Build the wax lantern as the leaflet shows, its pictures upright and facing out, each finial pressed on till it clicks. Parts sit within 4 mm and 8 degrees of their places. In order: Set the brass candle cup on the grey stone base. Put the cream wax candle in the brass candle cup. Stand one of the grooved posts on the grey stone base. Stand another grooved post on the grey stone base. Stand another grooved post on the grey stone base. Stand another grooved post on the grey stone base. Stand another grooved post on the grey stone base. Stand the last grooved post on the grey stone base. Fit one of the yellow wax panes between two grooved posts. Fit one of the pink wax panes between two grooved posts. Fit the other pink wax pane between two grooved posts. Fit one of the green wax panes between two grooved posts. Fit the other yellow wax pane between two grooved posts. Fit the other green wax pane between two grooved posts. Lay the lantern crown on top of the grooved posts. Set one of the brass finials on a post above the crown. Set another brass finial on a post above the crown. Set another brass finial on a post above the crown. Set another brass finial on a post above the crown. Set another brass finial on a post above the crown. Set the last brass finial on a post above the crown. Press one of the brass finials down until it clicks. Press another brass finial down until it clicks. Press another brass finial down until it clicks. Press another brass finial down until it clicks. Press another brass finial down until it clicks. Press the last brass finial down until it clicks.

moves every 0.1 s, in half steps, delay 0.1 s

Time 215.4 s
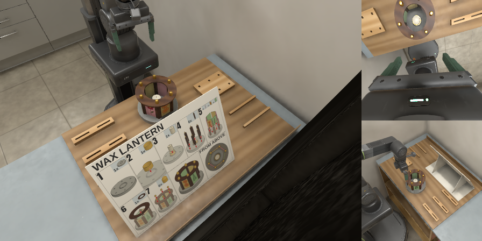C556 R462620412500600500411500455110e423529489

R502500498
hold
R500500500
hold
hold
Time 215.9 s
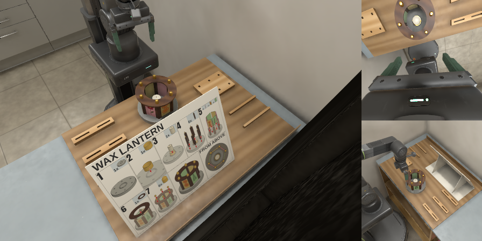C556 R463620412500600500411500455110e424529489

hold
hold
hold
hold
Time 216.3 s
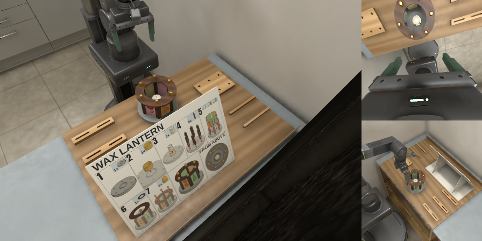C556 R463620412500600500411500455110e423529489

hold
hold
hold
